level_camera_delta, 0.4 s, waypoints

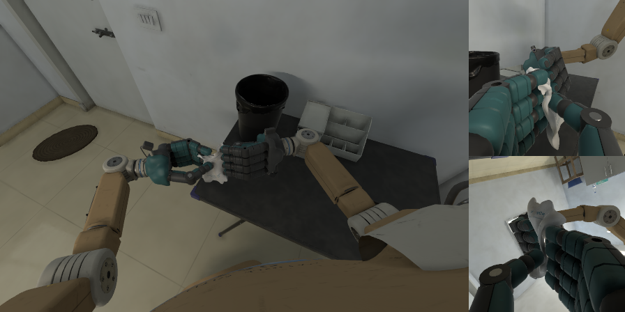R -16 535 376, -97 0 -25, 23 -38 -90, 1, tips 0 -18 180, 43 8 184, 14 8 184, -14 8 184, -43 8 184. L -94 546 368, 99 0 11, 11 -3 -99, 0, tips 0 15 180, 43 -9 184, 14 -9 184, -14 -9 184, -43 -9 184. Camera 1488, 0 81 59, 100 0 0

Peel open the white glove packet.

R512502503500500500499t500528486i500487494m500487494r500487494l500487494 L494502498500500500500t500473486i500513494m500513494r500513494l500513494
